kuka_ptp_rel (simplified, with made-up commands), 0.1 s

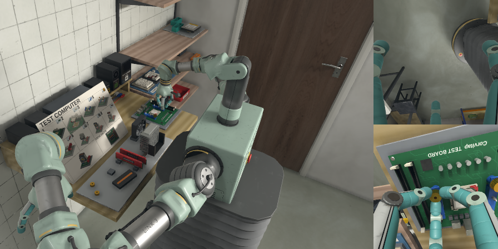R joints 88 67 -109 76 -109 82 117, 476 -535 49, 0 0 -100, 68 73 0, 14, tips 0 -15 145, 13 7 145, -13 7 145. L joints 137 81 -112 119 -124 138 -85, 329 427 307, 0 0 -100, 30 -95 0, 142, tips 0 82 147, 71 -41 147, -71 -41 147. Torso joints 372. Base. Camera -89 765 1011, 24 -76 -60, -92 -38 12

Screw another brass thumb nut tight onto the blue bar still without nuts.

R: PTP_REL {A1 -0.57, A2 0.05, A3 0.81, A4 0.16, A5 -0.71, A6 0.37, A7 11.92}
R: GRIP(0.5)
